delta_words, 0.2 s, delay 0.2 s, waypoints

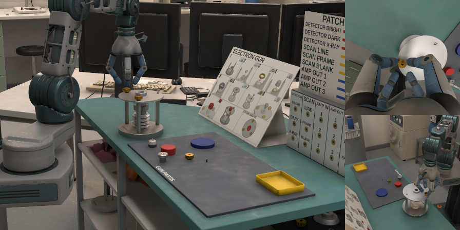R -154 442 1878, 0 100 0, 15 0 -99, 37, tips 0 -28 157, 28 0 157, 0 28 157, -28 0 157. Base. Camera 625, 0 29 96, 100 -2 0

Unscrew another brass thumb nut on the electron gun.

R down 10 near 1 tipaway 0i499500500m500500500r500500500 B500500500
